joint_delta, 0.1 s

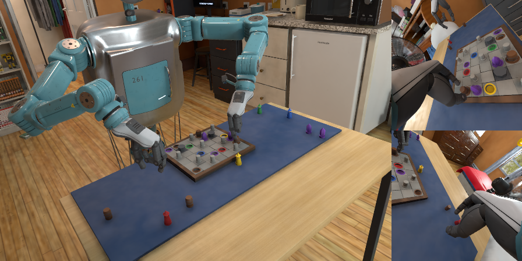R joints 73 46 -48 92 66 -73 6, 617 -242 903, 0 0 -100, 87 50 0, 23, tips 15 21 125, 15 74 125, 6 44 74. L joints 101 39 -102 96 89 -40 -2, 563 99 842, 1 0 -100, -52 85 -1, 15, tips 15 -26 124, 15 -68 126, 7 -44 70. Torso joints 213. Base. Camera 1234 -482 1341, -74 47 -48, 58 81 -11

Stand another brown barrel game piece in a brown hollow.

R523420470408439524522495t500503500i500495500m501500500 L536563512556504467528499t500500500i500500500m500500501
